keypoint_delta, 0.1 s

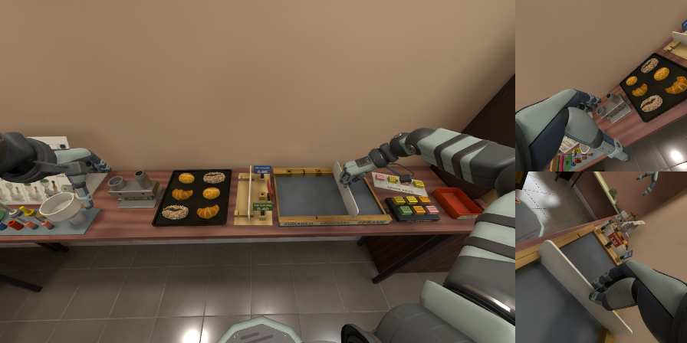R 313 503 432, -7 100 7, -100 -7 -1, 0, tips 12 32 104, 20 44 106, 5 45 105, -8 37 47. L -336 301 256, -1 100 0, 23 0 -97, 81, tips 13 10 103, 18 -89 104, 3 -90 105, -11 -90 102. Base. Camera 581, 0 71 70, 100 0 0

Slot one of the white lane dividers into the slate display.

R496502502505501498504501498t502509498i499496498m500495498r500500500 L500500500499500500499500500 B500500500
